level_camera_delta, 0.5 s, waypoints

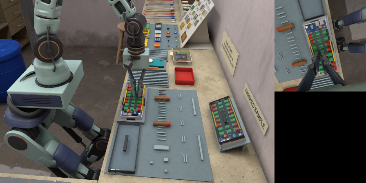R -6 561 812, 1 100 -1, -100 1 9, 8. Camera 1421, 0 57 82, 100 1 0

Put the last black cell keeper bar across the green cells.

R500504500500500500492
